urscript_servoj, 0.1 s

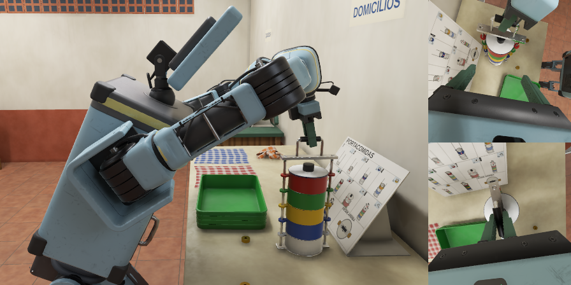R joints 149 12 -100 83 109 -87 70, 530 -15 339, 24 -1 -97, -1 -100 0, 15. L joints 130 39 -74 89 120 -88 -33, 518 127 372, 0 -53 -85, -100 0 0, 100. Torso joints 411. Base. Camera 189 -928 580, 7 97 -25, 100 -7 0
servoj([2.5957, 0.2035, -1.7441, 1.4463, 1.8964, -1.5161, 1.2136]) # right
rq_move(220) # right
servoj([2.2679, 0.6865, -1.2932, 1.5450, 2.0858, -1.5379, -0.5754]) # left
rq_move(24) # left
set_torso([0.411])
set_base([0.000, 0.000, 0.0000])

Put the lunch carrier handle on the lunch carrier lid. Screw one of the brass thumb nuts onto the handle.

servoj([2.5939, 0.2046, -1.7444, 1.4492, 1.8942, -1.5138, 1.2155]) # right
rq_move(255) # right
